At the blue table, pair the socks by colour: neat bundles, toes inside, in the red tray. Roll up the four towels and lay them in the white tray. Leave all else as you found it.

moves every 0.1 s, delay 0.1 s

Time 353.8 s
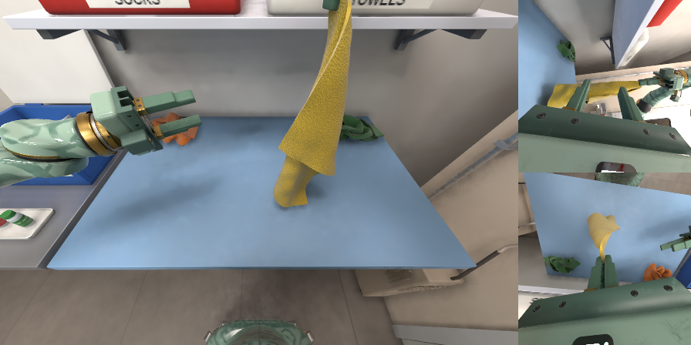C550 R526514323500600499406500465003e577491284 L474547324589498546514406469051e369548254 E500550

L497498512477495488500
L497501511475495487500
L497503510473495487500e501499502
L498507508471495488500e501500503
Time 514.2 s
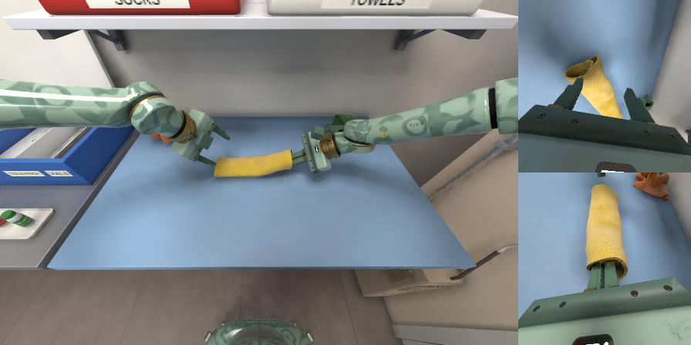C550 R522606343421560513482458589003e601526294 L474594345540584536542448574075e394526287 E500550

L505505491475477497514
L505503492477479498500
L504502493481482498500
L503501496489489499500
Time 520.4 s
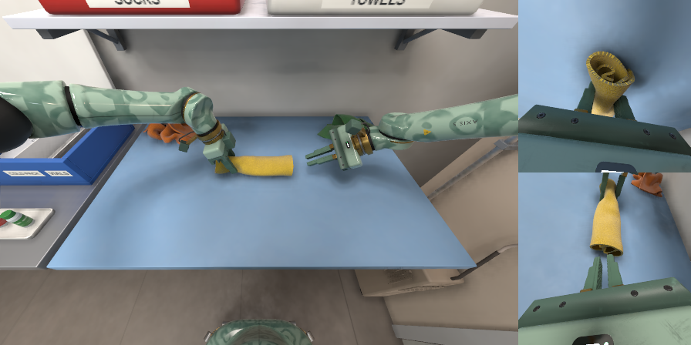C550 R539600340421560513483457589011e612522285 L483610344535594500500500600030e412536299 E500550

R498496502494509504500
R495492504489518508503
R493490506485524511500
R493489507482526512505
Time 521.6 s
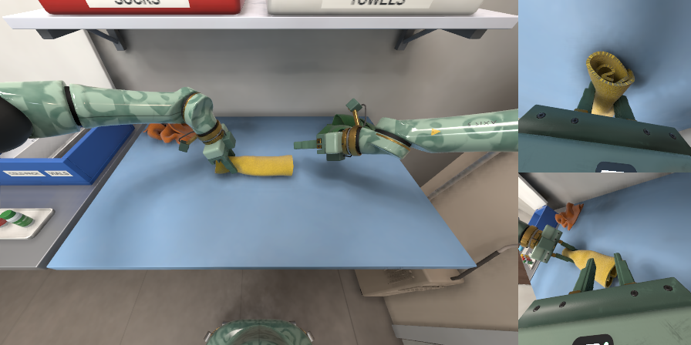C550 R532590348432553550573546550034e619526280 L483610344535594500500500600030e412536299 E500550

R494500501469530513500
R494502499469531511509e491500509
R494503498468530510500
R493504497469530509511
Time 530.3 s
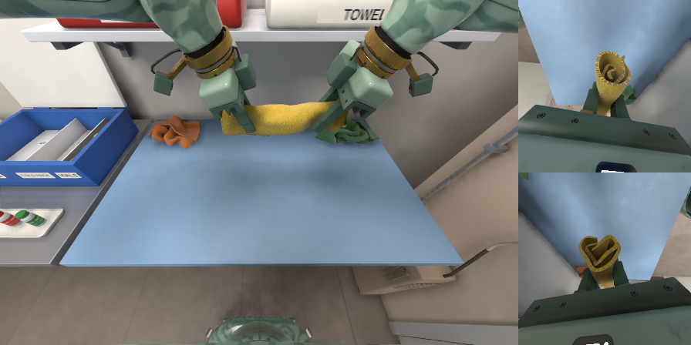C550 R532559328462591519501521402023e614512280 L498558328534592520499479598019e412505290 E500550

R500478499e497483497 L500479499e502482495
R500479499e497482497 L500479499e502482495
R500477499e497481497 L500477499e502481495
R500477499e497481497 L500476500e502480494
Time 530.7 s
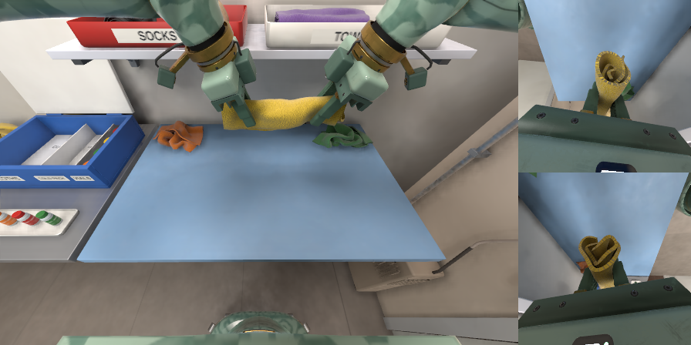C550 R532558333462590520501522402023e613515283 L498558333534592520499479598019e413508293 E500550

R500479500e497482497 L500479500e502481495
R500479500e497481497 L500479500e502481495
R500477500e497480497 L500477499e502480495
R500477499e497480497 L500477499e502480495
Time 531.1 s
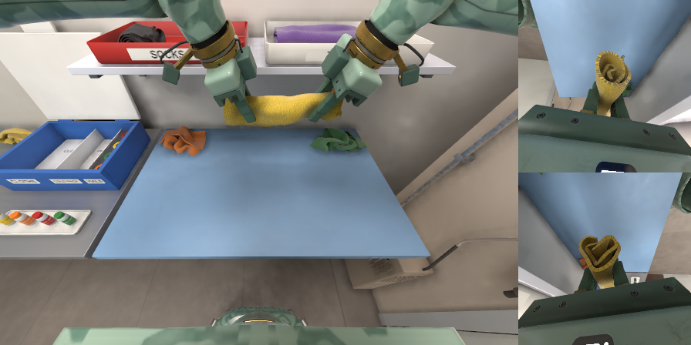C550 R531558337462591520501522402023e611516286 L498558337534592520499479598019e414509295 E500550

R500479499e497481497 L500479499e502481495
R500482500e498483497 L500482500e501483496
R500480500e497482498 L500480500e501482496
R500477500e497480497 L500477500e502480496
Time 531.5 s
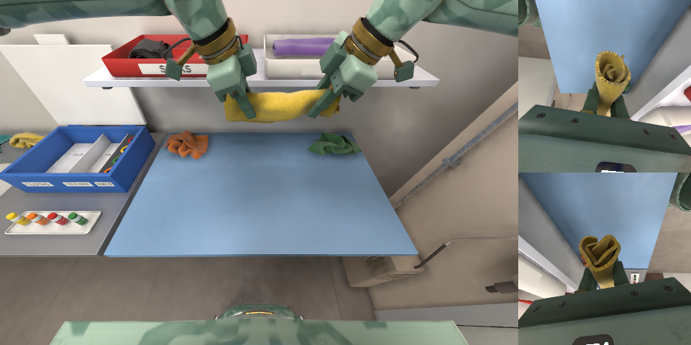C550 R531558340462591520501522402023e610516288 L498558340534592520499479598019e415509296 E500550

R500478499e497481497 L500479499e502481496
R500482499e498484498 L500482499e501484497
R500480500e498483498 L500480500e501483497
R500479500e497481498 L499478501e502480496
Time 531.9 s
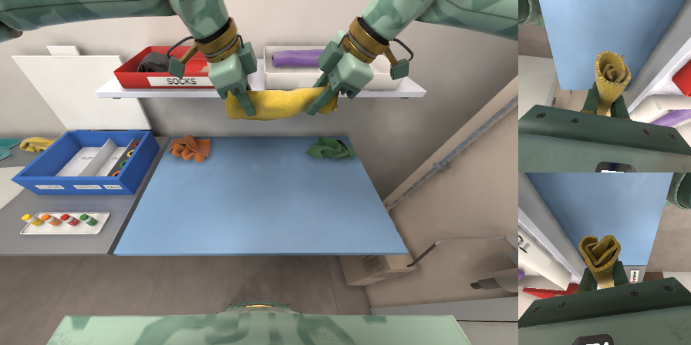C550 R531558343462591520501522402023e609517290 L498559343534592520499479598019e416510298 E500550

R500481499500500500500e497483498 L499481499e501482497
R500482499e498484499 L500481499e501484498
R500479501e498482499 L500479500e502482498
R500479500e498481499 L500480500e502481498
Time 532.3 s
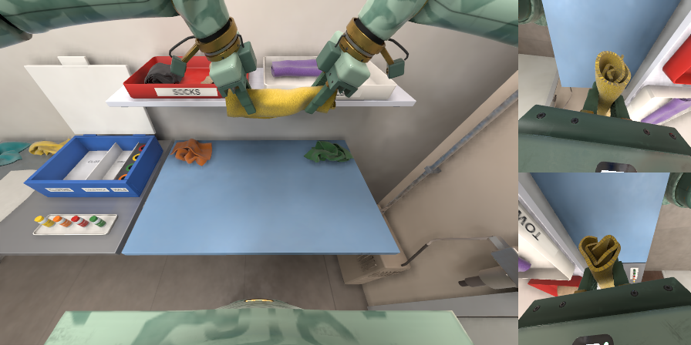C550 R531559346462591520501521402023e608519292 L498559346534592520499479598019e417511299 E500550

R500483499e498483499 L500483500e501482498
R500488500500500500500e499488500 L500488500e501487499
R501493500 L500494500
R500497500
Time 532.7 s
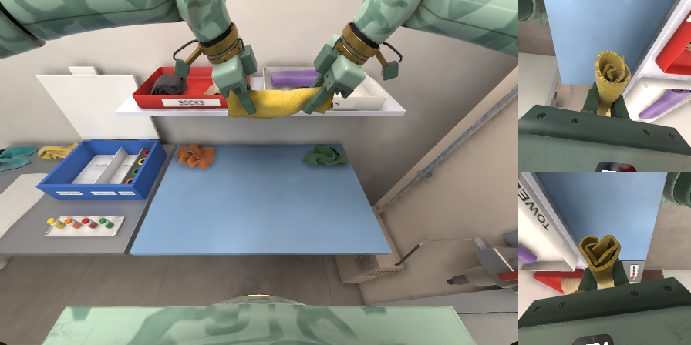C550 R531561349462591519501521402023e608522294 L498561349534592521499478598019e417514301 E500550

R500499500
hold
hold
hold
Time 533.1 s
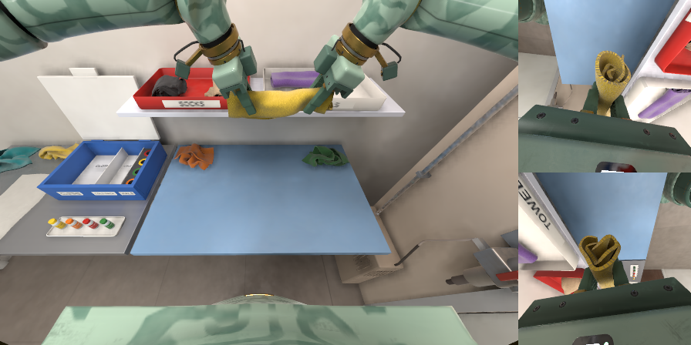C550 R531561349462591519501521402023e608522294 L498561349534592520499479598019e417515301 E500550

B501499500
B504496500
B508490500
B512484500
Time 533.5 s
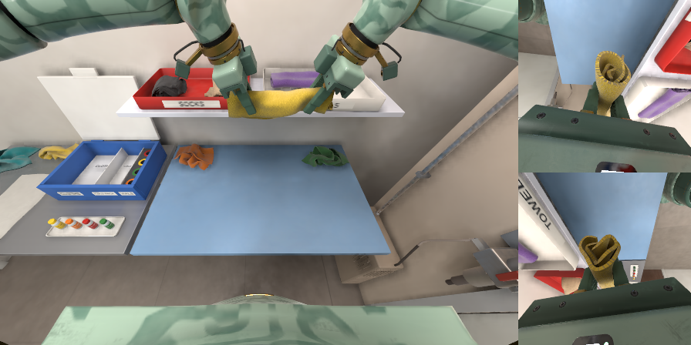C550 R531561349462591519501521402023e608522294 L498561349534592521499478598019e418515302 E500550

B517479500
B520476500
L501499501499500500500 B522473500
L499499500 B523472500
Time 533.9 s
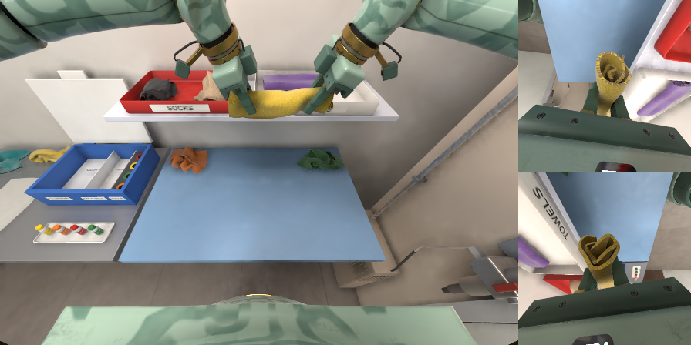C550 R531561349462591519501521402023e608522294 L498561349534592521499478598019e417514301 E500550

B524472500
B523473500
B520475500
B516480500
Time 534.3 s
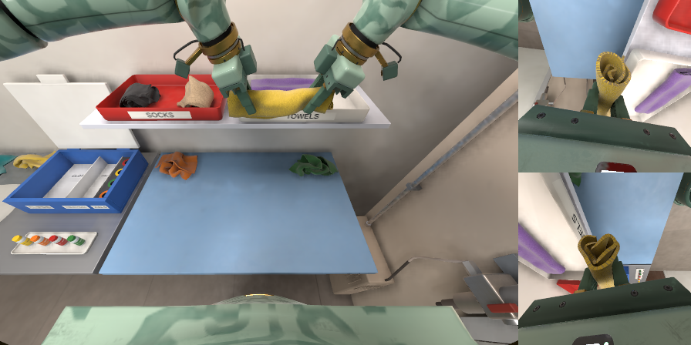C550 R531561349462591519501521402023e607522294 L498561349534592520499479598019e417515301 E500550

B512485500
B508491500
hold
hold
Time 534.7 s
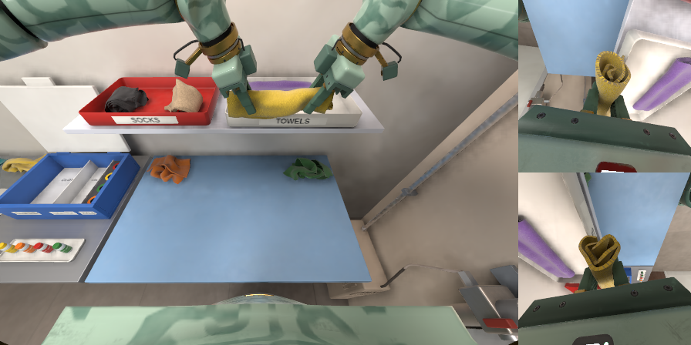C550 R531561349462591519501521402023e607522294 L498561349534592520499479598019e417515301 E500550

hold
hold
hold
hold
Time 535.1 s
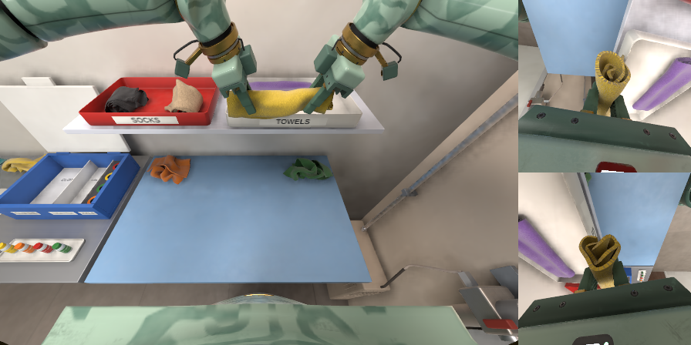C550 R531561349462591519501521402023e608522294 L498561349534592520499479598019e418515302 E500550

hold
hold
hold
hold
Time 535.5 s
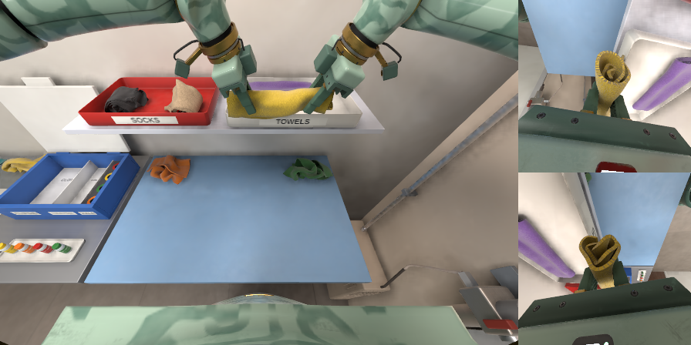C550 R531561349462591519501521402023e608522294 L498561349534592520499479598019e418515301 E500550

R502500510 L502500510
R503500520 L503500520501500500500
R503500525501500500500 L503500525
R503500526 L503500526501500500500
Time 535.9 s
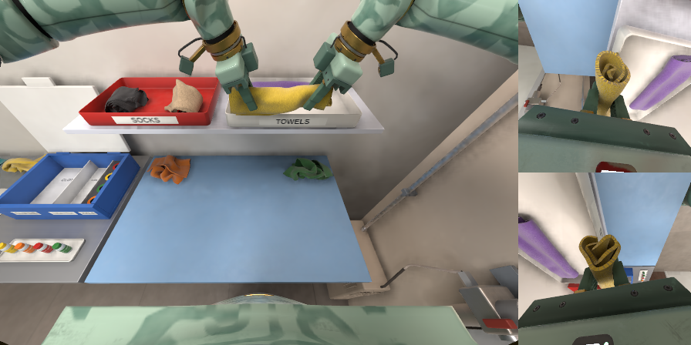C550 R532561355462591519501521402023e606522295 L499561355534592520499479598019e420515303 E500550

R503499525 L503499525
R504500524 L504499524
R504502526502501500500 L505502526502500500500
R505505528 L505505528
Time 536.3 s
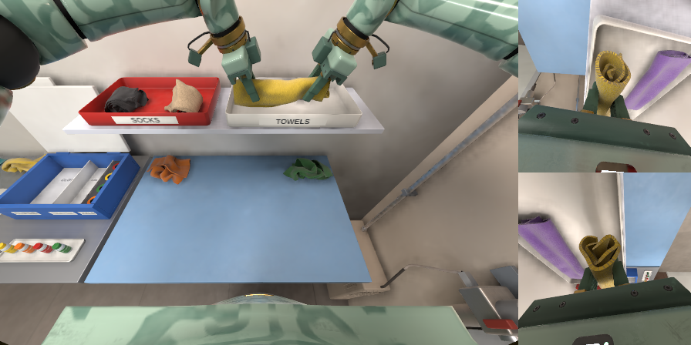C550 R533561364462590520501522402023e600523299 L500561364534592520499479598019e428517305 E500550

R505507529502500500500 L505506529502500500500
R505508528502500500500 L505507528502500499500
R503512521 L503512522
R501516515502500500500 L501516515502500500500
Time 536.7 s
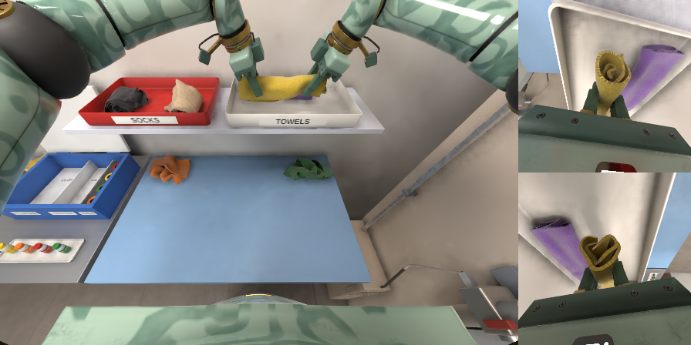C550 R536565378462590522501524403023e593525303 L502565377534591522500477597019e439521308 E500550

R500518512 L500518512503500500500
R500518511502501500500 L500518511
R500518512504501500500 L500518513503499500500
R500517514505500500500 L500517515505499500500
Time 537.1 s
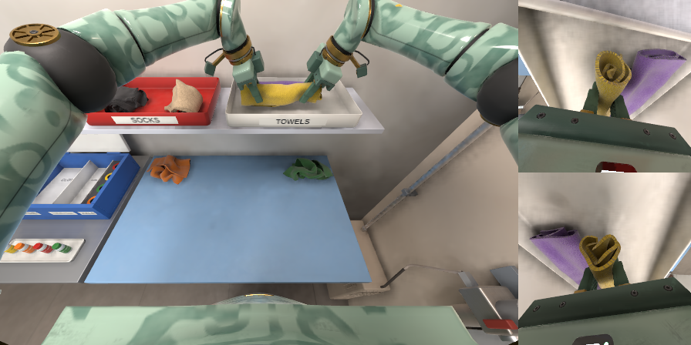C550 R536573383462589524500526403023e589530306 L502573383534591524500475597019e443526309 E500550

R500511517506500500500 L500511517507500500500
R500504519507500500500 L500505519507500500497
R500500520508500500500 L500502520507500500500
R500500519507500500500 L500503520507500500500
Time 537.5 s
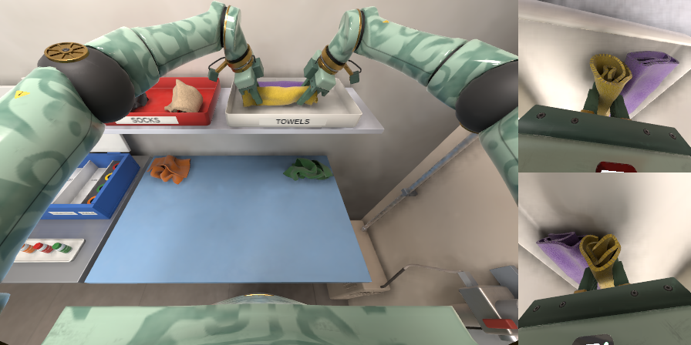C550 R536577391462587531501534406023e586534307 L502576390534588532499466594018e447531310 E500550

R500500512 L500503514505500501500
R500500505502501500500
hold
L500502500
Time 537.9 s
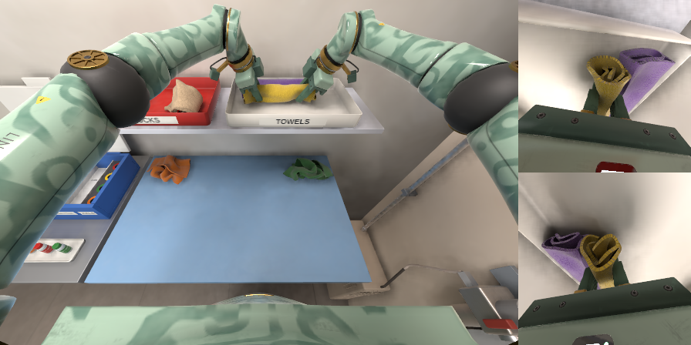C550 R536577395462585536500539408023e583535308 L502577395534587536500461592018e452533310 E500550

hold
hold
hold
R500500501
hold
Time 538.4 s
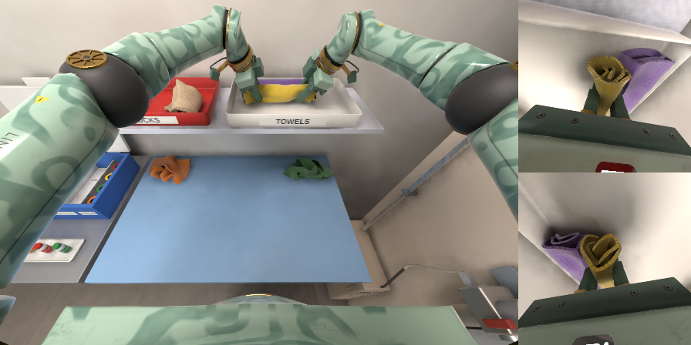C550 R536577395462585536500539408023e584535308 L502577395534587537500461592018e451532310 E500550

hold
hold
R500498501500500500509 L500500501500500500511
R500496502500500500518 L500498502500500500521
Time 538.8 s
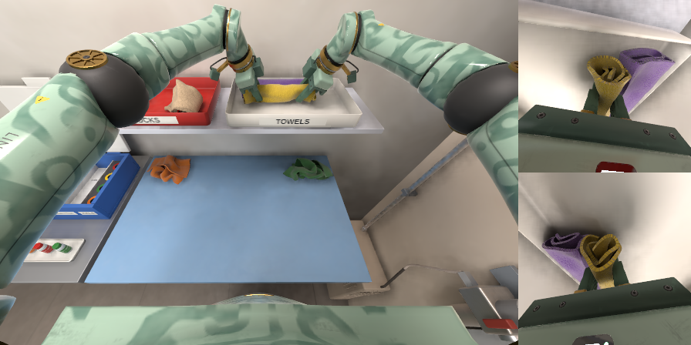C550 R536577395462585536500539408024e583535308 L502577395534587537500461592018e451532310 E500550

R500495502 L500497502
R499496500500500500509 L500495501500500500511
R500495500 L500494501
R500493499500500500506 L500493500500500500506
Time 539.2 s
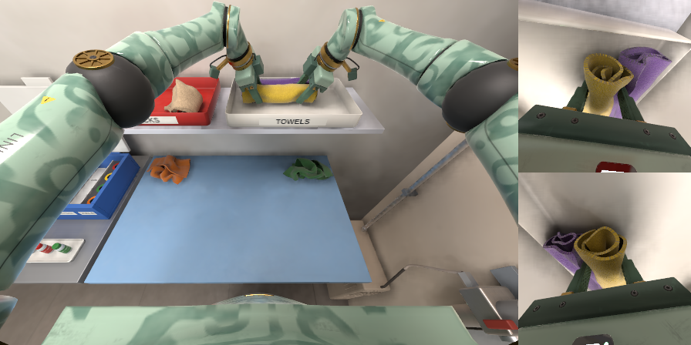C550 R536576396462585536500539408050e582534308 L502575395534587536500461592050e454532309 E500550

R500484496 L500484496
R500475491 L500474491
R499470488 L499469487
R499469487 L499470487
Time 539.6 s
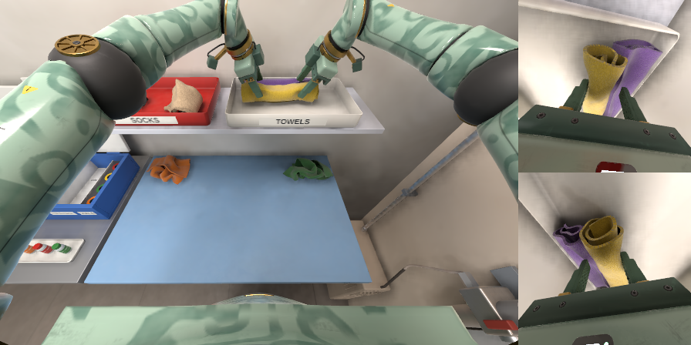C550 R536568393462585536500539408056e583531307 L502568393534587536500461592056e452529309 E500550

R500470488 L500471488
R500473487500499500497 L500474487500500500497
R501483479 L500483479
R500493469500500500497 L499494469500500500496
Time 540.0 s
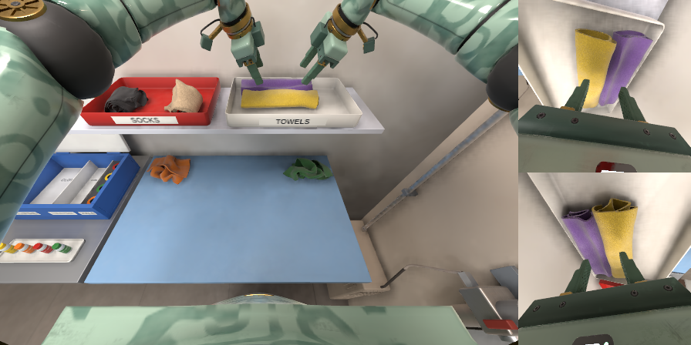C550 R536556388462585536500539408053e587524305 L502556388534587537499461592053e447521307 E500550

R500499464 L499499464
R500499466 L500500465
R500500479 L500500478
R500501492 L500501492
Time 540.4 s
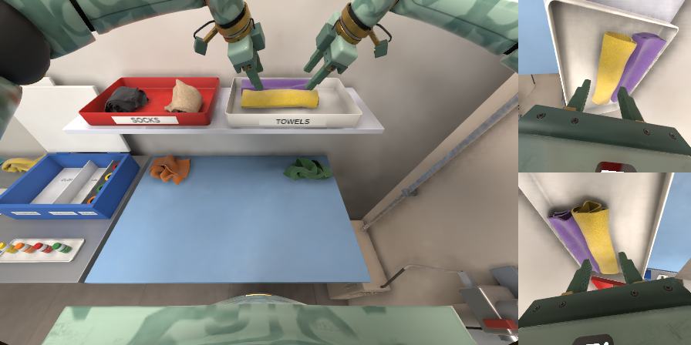C550 R536556375462585537500540408050e599522299 L502555375534586538499460592050e432516306 E500550

hold
hold
hold
hold
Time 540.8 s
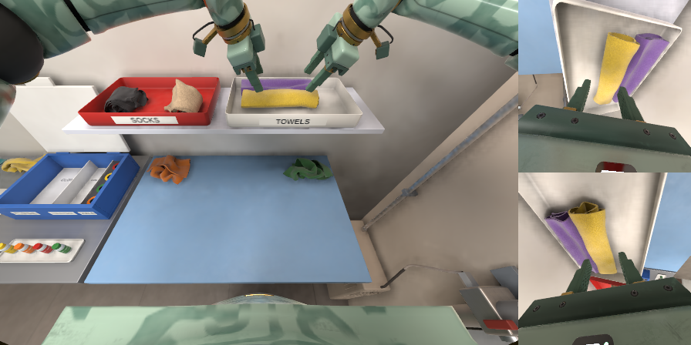C550 R536556374462585536500539408050e601522298 L502556374534586537499461592050e431515305 E500550

R499499498
R499499498 L500499499
hold
L500499499
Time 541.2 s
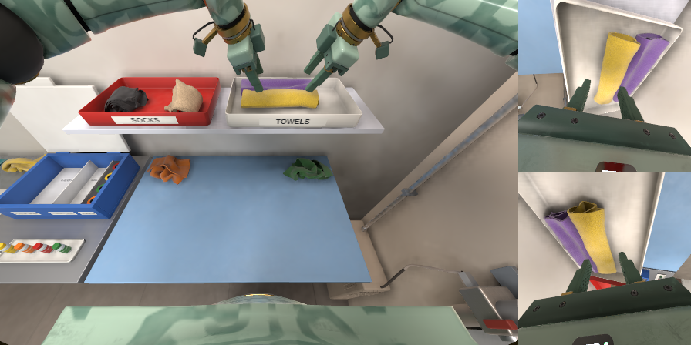C550 R536556374462585536500539408050e601522298 L502556374534586537499461592050e431515305 E500550

hold
hold
R507503488498499501500 L487501488498501498496
R515506477495499503500 L474502476496501496491
R518508472493499505500 L468502470495502494500
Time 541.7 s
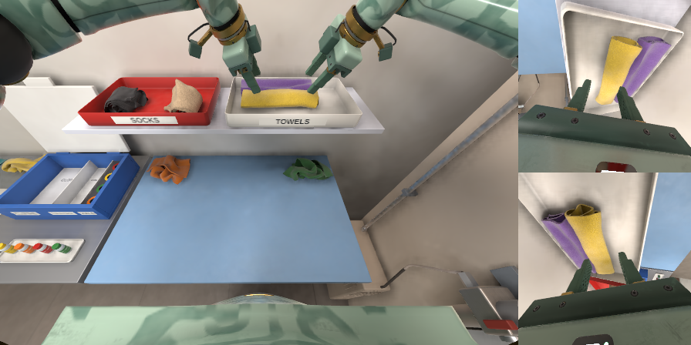C550 R538557370461586534501537407050e602523297 L499556370536587535499463593041e427515304 E500550

R518508471493498505500 L468502470494502494496
R518509472493498504500 L468503471494502495500
R519509473493498504500 L468503471494502495495
R519509472493498504500 L468503470494502494500
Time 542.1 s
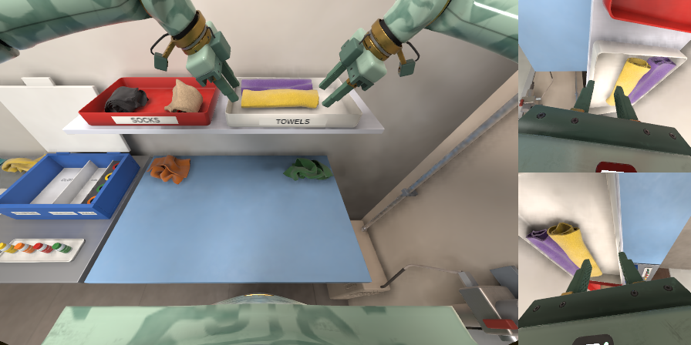C550 R545560359455586525500528404050e613526291 L486557359544585528499469595032e408518299 E500550

R517508473494498504500 L470503472494502494500
R510505483496499503500 L481502482
R504502494 L493501493498501499500
hold
